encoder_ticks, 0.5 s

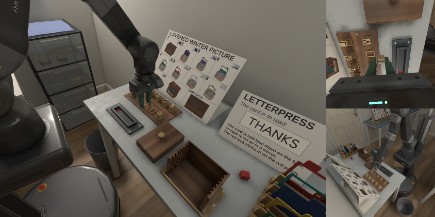R joints -1 41 103 0 36 84, 480 -55 854, 0 0 -100, -99 -13 0, 23. Torso joints 459. Base. Camera 225 -503 1286, 46 59 -66, 82 -57 6
2033,2514,3216,2048,2460,3003,23,459,0,0,2048

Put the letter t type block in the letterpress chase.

2046,2464,3353,2047,2374,2991,1,459,0,0,2048
